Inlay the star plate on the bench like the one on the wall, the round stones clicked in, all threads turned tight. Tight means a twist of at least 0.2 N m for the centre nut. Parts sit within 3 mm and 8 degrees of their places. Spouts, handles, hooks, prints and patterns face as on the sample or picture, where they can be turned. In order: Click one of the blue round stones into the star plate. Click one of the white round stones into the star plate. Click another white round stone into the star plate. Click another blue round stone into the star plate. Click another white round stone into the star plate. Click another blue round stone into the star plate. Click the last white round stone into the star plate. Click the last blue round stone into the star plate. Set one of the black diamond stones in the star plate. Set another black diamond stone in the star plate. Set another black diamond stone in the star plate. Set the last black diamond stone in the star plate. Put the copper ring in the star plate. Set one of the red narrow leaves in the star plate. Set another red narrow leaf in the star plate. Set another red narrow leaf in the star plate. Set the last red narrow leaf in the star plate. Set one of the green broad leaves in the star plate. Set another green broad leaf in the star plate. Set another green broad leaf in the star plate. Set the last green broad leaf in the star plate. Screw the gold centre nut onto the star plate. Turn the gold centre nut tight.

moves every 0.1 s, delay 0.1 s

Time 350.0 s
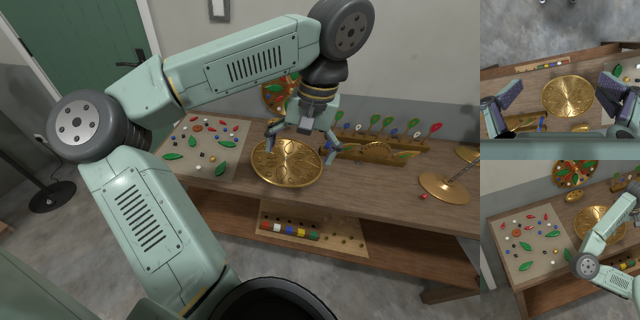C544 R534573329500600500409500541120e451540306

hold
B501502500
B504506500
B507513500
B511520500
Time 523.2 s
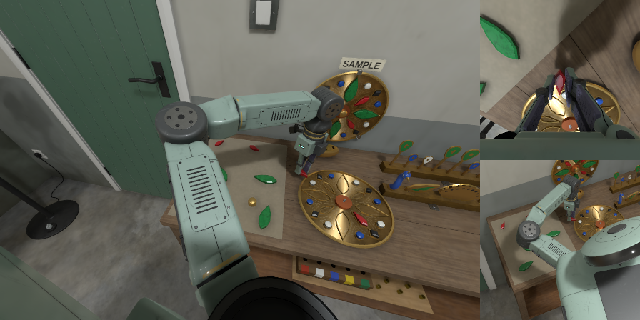C544 R554618360500600501582500558018e470554326

R535502483500510500500
R530503486500508500500
R522503489500506500500
R516504492500505499500
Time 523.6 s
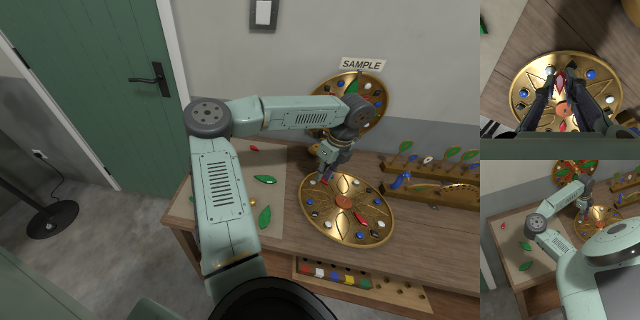C544 R569619353500600500589500545018e481554330

R511504495500504499500
R508503497
R504502498
R502501499
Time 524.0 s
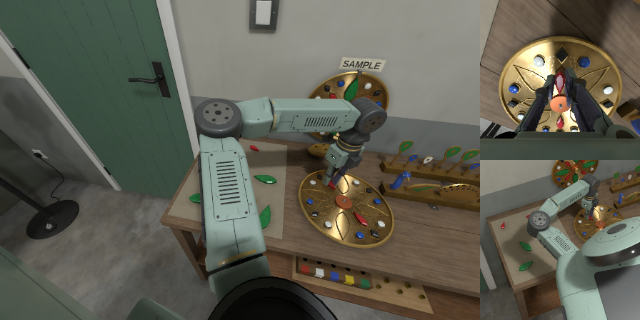C544 R574620350500600500592500540018e486555331

hold
hold
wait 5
R500503501
R500505501
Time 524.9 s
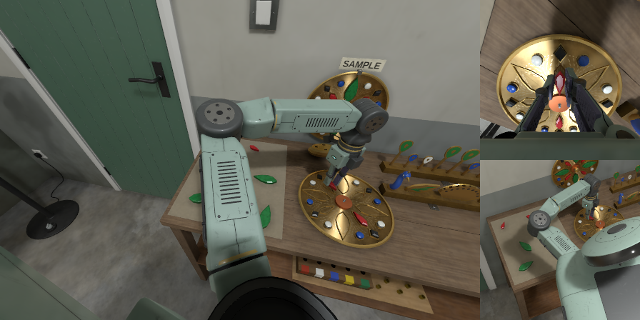C544 R575621350500600500592500540018e486556332

R500506501
R500505501
R500504500
R500504500
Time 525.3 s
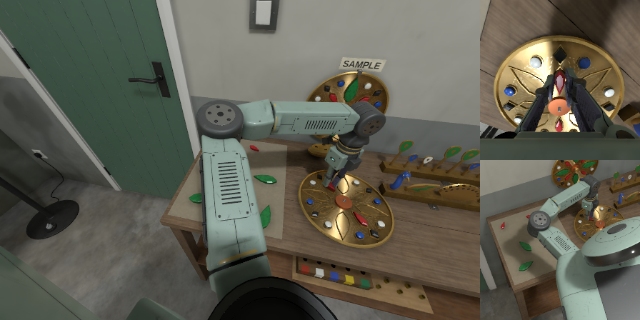C544 R575623351500600500592500540018e486557332

R500504500
R500504500
R500503500
R500502500
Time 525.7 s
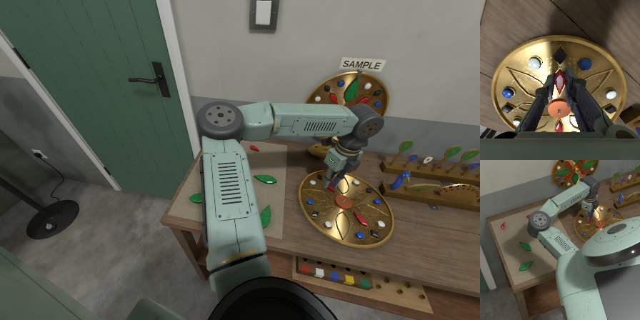C544 R575624351500600500592500540018e486557332

R500502500
hold
hold
R500500500
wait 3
R500500500500500500510
R500500500500500500507
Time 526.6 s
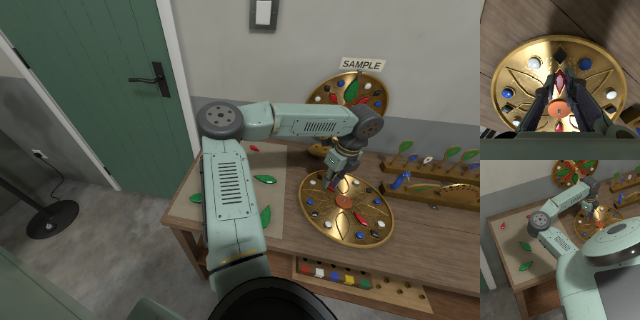C544 R575624351500600500592500540018e486557332

hold
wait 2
R500499500
R500496500
R500493500
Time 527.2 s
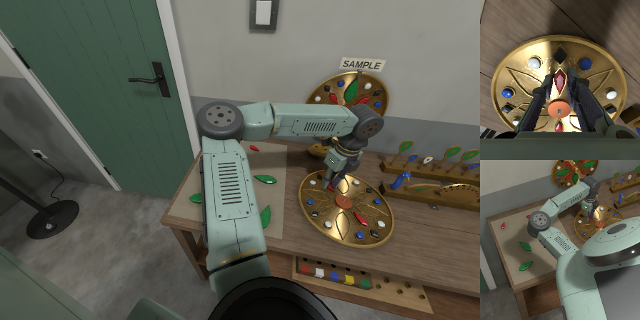C544 R575624351500600500592500540025e486557332

R498491502500499500500
R493490505500498500500
R487491511500497500505
R479493517500496500500
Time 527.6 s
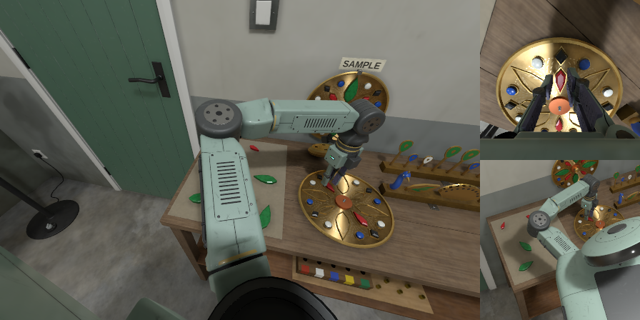C544 R573621352500600500591499542025e485556331

R471496523500494501500
R465498528500493501500
R461499532500492500500
R459500534500492500500
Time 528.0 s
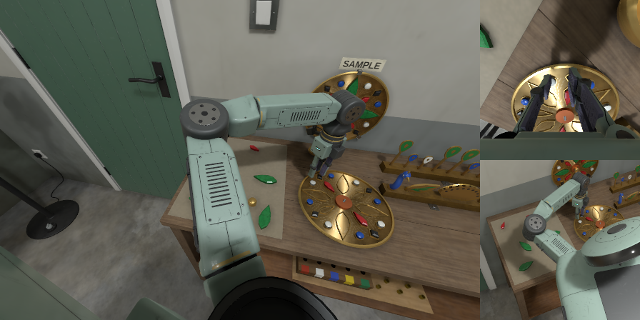C544 R562619360500600500587500548030e478555329

R460500533500492500500
R460500533500492500500
R459500533500492500500
R460500532500492501500
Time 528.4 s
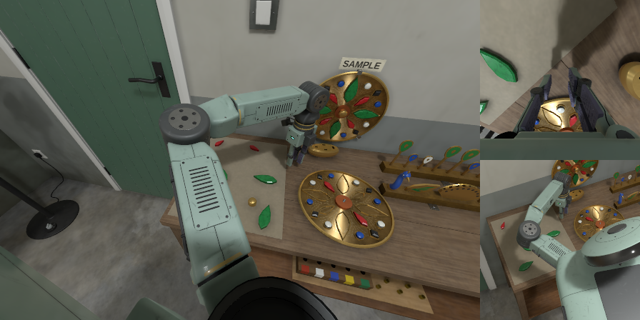C544 R545619375500600500581500559030e469556326

R459500533500491501500
R461501532500492500500
R461501532501492500500
R464501530501492500500
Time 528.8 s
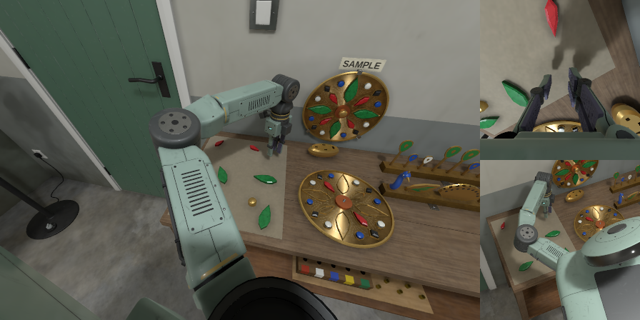C544 R526619390500600499572500569030e464558324

R469501526501493501500
R474502521500495501500
R481502515500497501500
R488502510501498500500
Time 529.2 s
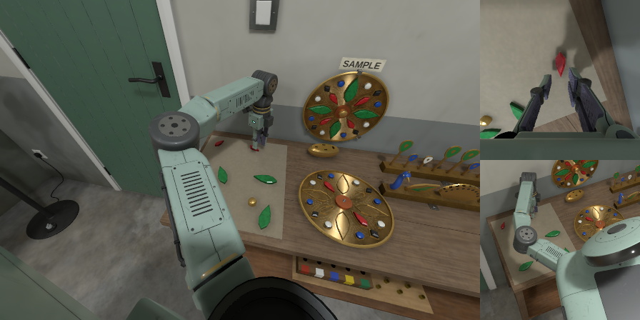C544 R513619400500600499566501575030e464559325

R493501506501498500500
R497500503
R499500501
hold
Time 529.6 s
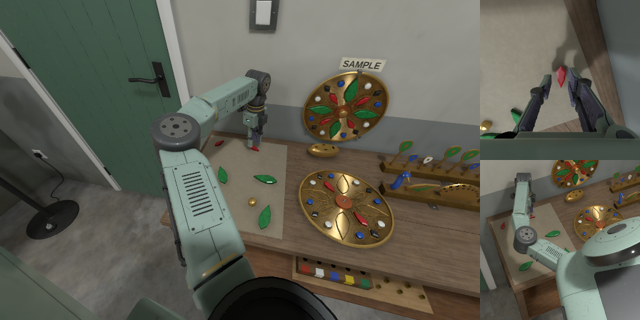C544 R511620402500600500564500577030e464560325

hold
hold
R501503501
R501506501
R501508501
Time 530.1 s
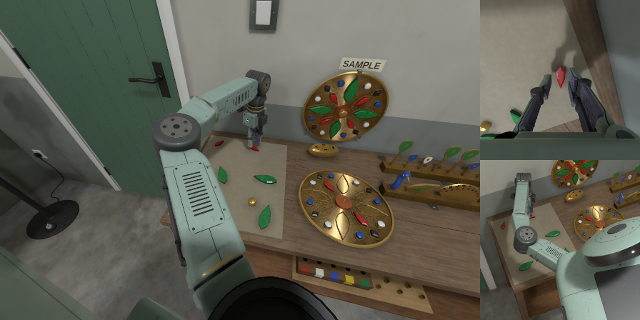C544 R511621403500600500564500577030e464560325

R500509501
R500509501
R500508501
R500505500
